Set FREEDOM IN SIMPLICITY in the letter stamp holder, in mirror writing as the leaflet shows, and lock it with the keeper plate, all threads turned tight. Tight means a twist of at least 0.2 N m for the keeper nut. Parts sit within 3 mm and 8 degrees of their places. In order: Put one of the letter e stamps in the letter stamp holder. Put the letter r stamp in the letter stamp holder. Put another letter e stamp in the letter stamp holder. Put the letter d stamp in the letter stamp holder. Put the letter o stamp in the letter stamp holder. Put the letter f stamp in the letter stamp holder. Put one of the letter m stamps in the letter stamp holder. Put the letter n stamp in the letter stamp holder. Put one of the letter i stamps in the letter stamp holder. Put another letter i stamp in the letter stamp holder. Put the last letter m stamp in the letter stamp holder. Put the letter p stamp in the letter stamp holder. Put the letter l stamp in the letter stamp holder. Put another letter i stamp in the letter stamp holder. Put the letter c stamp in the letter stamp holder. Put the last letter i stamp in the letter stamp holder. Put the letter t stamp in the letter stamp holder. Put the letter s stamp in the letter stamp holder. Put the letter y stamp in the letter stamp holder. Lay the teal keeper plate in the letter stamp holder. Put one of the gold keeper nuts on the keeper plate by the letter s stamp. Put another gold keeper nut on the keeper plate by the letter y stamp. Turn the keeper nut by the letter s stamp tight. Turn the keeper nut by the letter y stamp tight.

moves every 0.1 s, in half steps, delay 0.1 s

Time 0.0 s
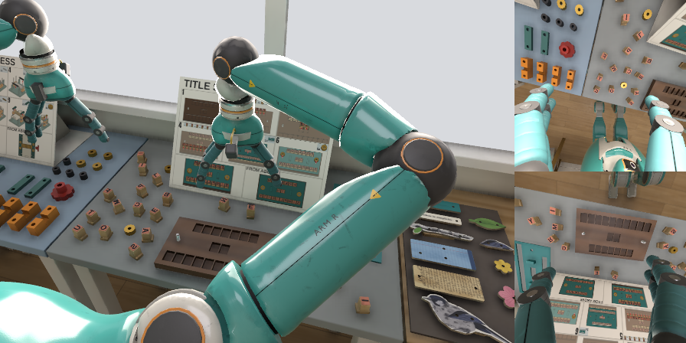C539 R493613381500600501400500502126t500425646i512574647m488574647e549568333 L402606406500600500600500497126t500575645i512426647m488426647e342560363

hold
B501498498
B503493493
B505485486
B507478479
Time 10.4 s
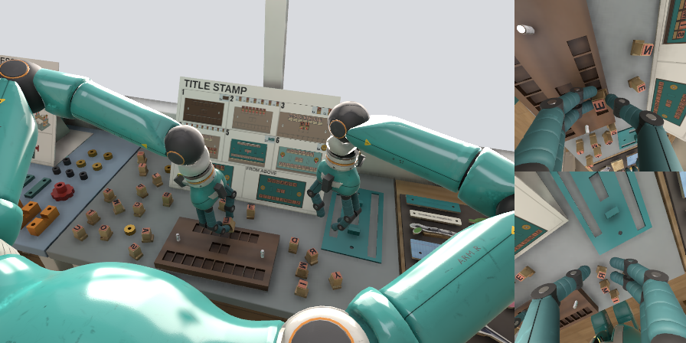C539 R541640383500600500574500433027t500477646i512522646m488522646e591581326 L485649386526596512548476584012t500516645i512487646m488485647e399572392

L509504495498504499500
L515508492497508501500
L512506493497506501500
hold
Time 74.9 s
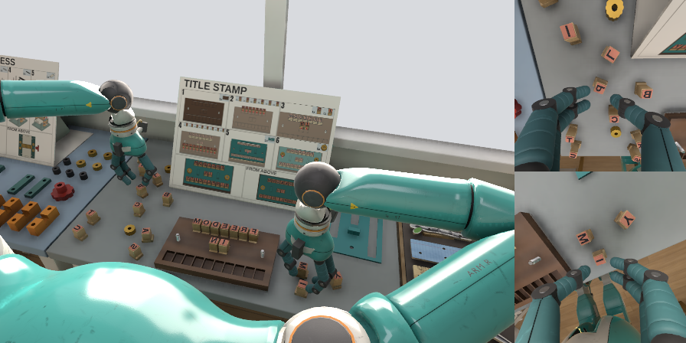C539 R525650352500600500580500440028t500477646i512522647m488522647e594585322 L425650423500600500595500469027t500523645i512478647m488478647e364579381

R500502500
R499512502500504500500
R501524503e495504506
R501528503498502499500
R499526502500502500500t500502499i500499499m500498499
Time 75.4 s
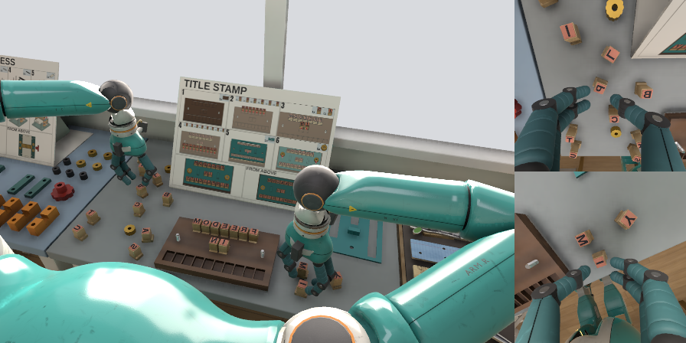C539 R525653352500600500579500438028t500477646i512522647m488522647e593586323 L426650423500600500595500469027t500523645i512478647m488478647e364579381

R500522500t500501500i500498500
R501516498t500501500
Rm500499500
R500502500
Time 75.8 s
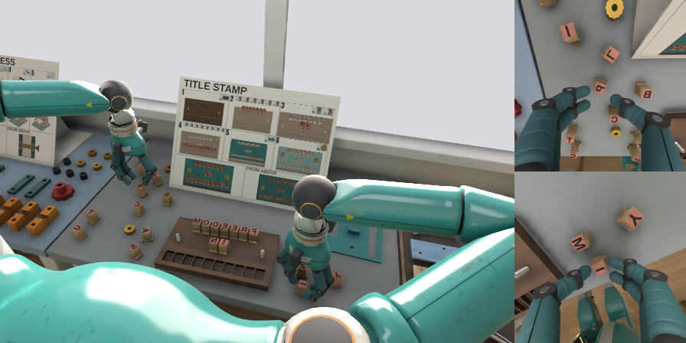C539 R525657352500600500578500438025t500478646i512521647m488521646e594588324 L426650423500600500595500469027t500523645i512478647m488478647e364579381

hold
Rt500505500i500495500m500496501
Rm500496500
Rt500502500i500498500m500498500
Rt500507497i500494498m500494498
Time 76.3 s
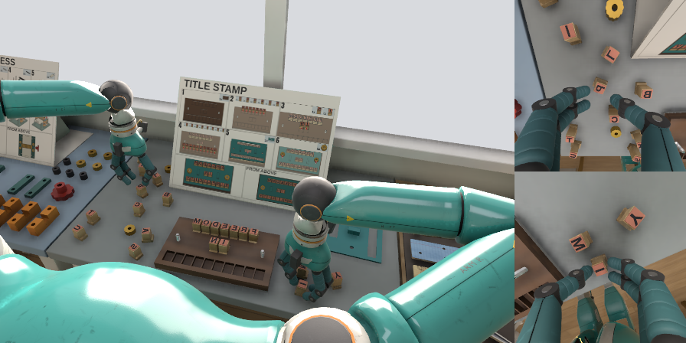C539 R525657352500600500578500438019t500482646i512517647m488518647e594588324 L426650423500600500595500469027t500523645i512478647m488478647e364579381

Rt500501500i500498500m500498500
Rt500505498i500495499m500496499
Rt500508497i500493497m500495498
Rt500510496i500492497m500494498
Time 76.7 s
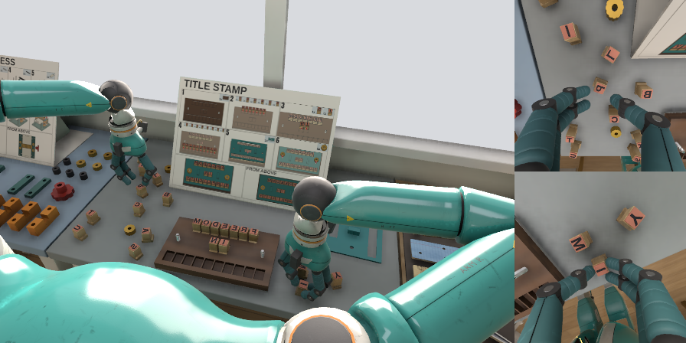C539 R525657352500600500578500438013t500484645i512515647m488514646e594588324 L426650423500600500595500469027t500523645i512478647m488478647e364579381

Rt500507498i500493498m500497499
R500482500t500504499i500494498
R499450502500498500500t500502500i500495499m500501501
R495438502499482502500t500501500i500495498m500503501
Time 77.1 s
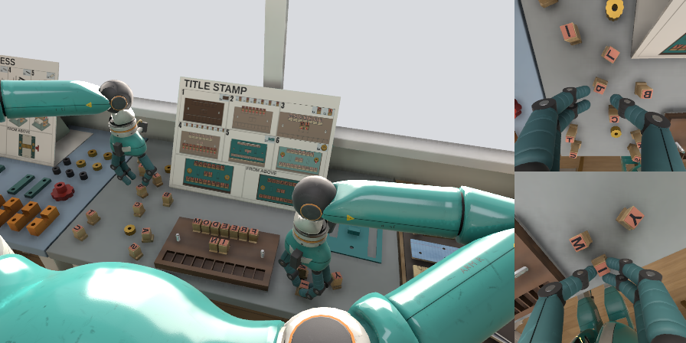C539 R525654352500600500578500438009t500487644i512516647m488510644e594586323 L426650423500600500595500469027t500523645i512478647m488478647e364579381

R487452505497458507500t500499500i500496499
R479468508497444512500i500497499m500503501
R471476510498438513500m500503501e490494515
R468484511499438511500i500498499
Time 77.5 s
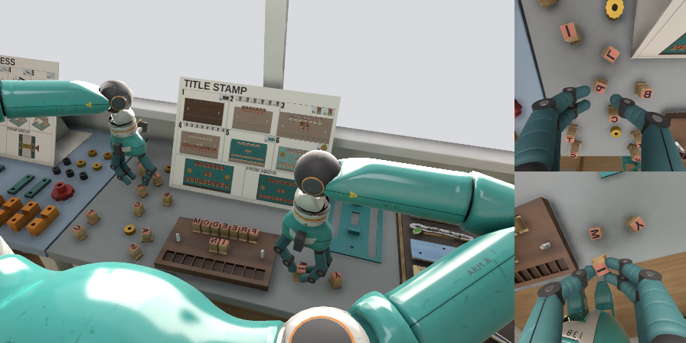C539 R521644353495600498594504466012t500485645i512515647m488513646e592584324 L426650423500600500595500469027t500523645i512478647m488478647e364579381

R468488511501438512500t500501500
R468492511502438514500t500502500i500497499m500500499
R466494510502438514500t500503499m500499499
R465496512505440513500
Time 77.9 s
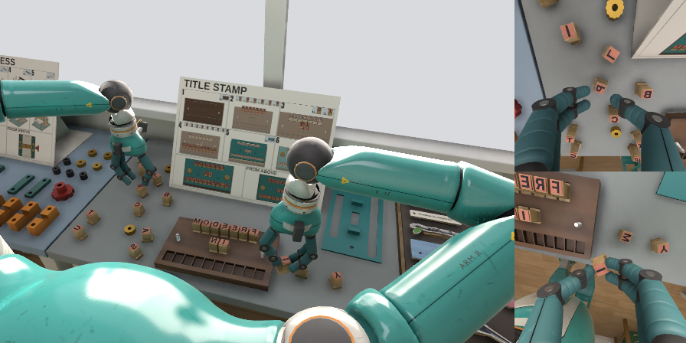C539 R514642356487599494598513513013t500485645i512515646m488514646e590586330 L426650423500600500595500469027t500523645i512478647m488478647e364579381

R465498512507438514500m500499500e485512526
R466502510506438516500i500496499e487510523
R468504511507440517500t500503499
R472508511510440516500
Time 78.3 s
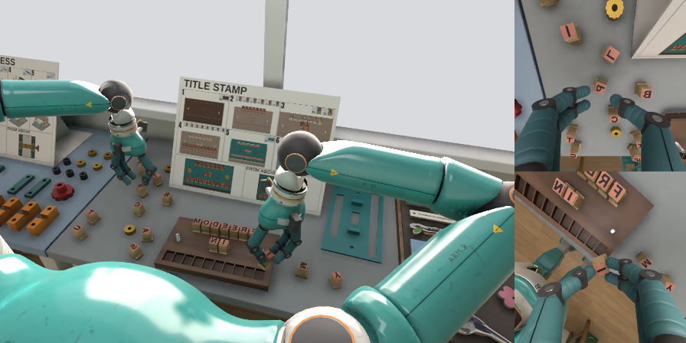C539 R507642358481598491583521552012t500485645i512515647m488513645e587588334 L426650423500600500595500469027t500523645i512478647m488478647e364579381

R476512508510440516500t500502499
R481524507508452515500
R492540503505474509500t500501500i500497499
R500538500
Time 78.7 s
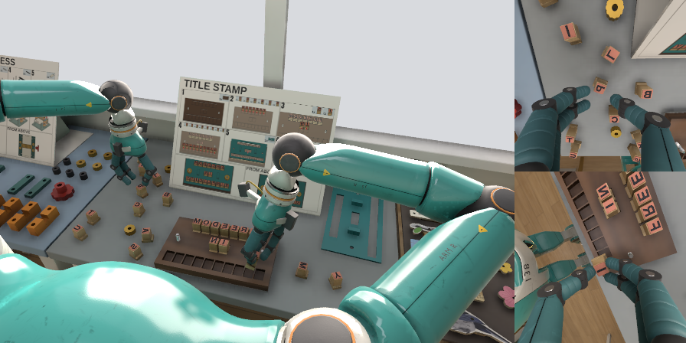C539 R501645360474596488552524582012t500485645i512515647m488513645e586594338 L425650423500600500595500469027t500523645i512478647m488478647e364579381

R501518498500498500500t500502500i500496499
R500504500
Ri500497499
Rt500501499m500501500
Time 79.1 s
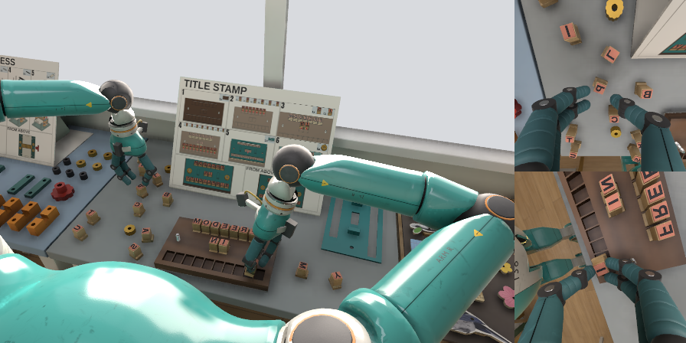C539 R501650360473596488548524584012t500485645i512515647m488513645e586597338 L426650423500600500595500469027t500523645i512478647m488478647e364579381

R497498501501504498500t500501500i500498500m500502501
R495496502504508497500
R495498502504508497500t500501500
R496502503i500498499
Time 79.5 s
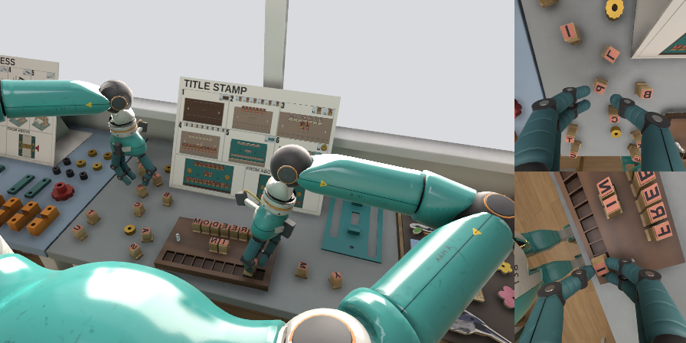C539 R501649360474596490551522583013t500485646i512515647m488515646e586597338 L426650423500600500595500469027t500523645i512478647m488478647e364579381

R499504502500502500500
R500506500
R504508502i500499499
R507506503t500500499
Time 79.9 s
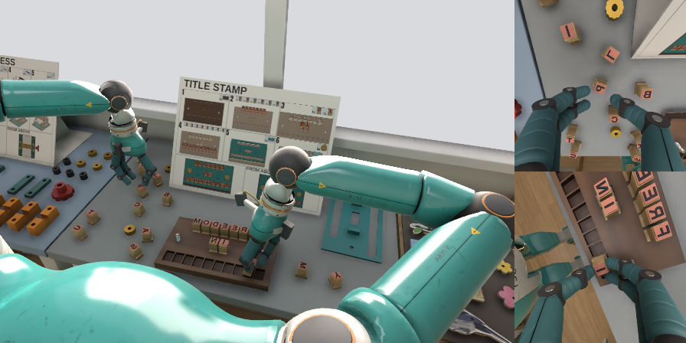C539 R500650360474596491552522582013t500485646i512515647m488515646e586597339 L426650423500600500595500469027t500523645i512478647m488478647e364579381

R505502504503500493500
R496502500508500479500
R488506497513500468500t500502500i500498500e454472549
R486508493517500464500t500505499i500496499m500497499e439470557
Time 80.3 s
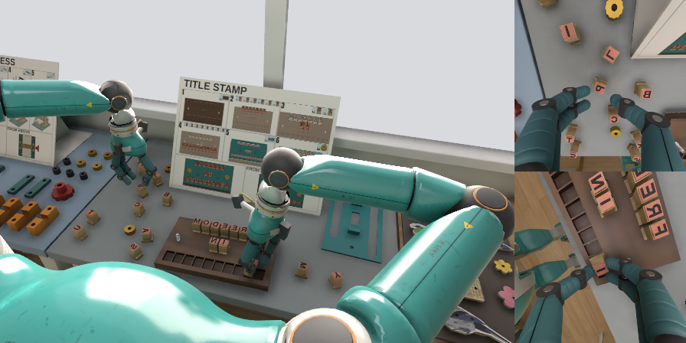C539 R500652361487599496555510583014t500484645i512515646m488515646e581594344 L426650423500600500595500469027t500523645i512478647m488478647e364579381

R487506494514500471500t500503499i500498499m500499499
R493506497507500486500t500499500i500500499m500501500
Rt500497500i500502500m500503501
Rt500496500i500502500m500504501
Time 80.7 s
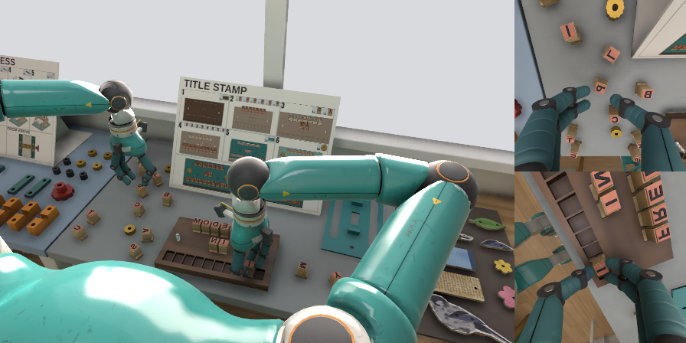C539 R499653360501600503555497583014t500484645i512516646m488515646e573592351 L426650423500600500595500469027t500523645i512478647m488478647e364578381

Ri500502500
Rt500499500i500502500
Rt500499500
Rm500501500
hold
